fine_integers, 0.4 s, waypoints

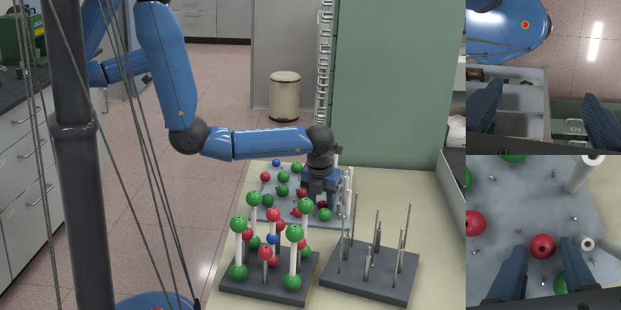R 499 -253 33, 20 20 -96, 71 -70 0, 41. L 196 216 148, 0 0 -100, 54 84 0, 94. Base. Camera -114 -1432 761, 27 87 -41, 96 -29 0
49880,-25258,3323,-27687,-11648,-4004,4089,19588,21566,14772,8774,30155,-28,9400,0,0,0

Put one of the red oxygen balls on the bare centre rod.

49895,-25244,2703,-27698,-11649,-4023,2489,19581,21569,14758,8773,30155,-29,9400,2,-3,-1
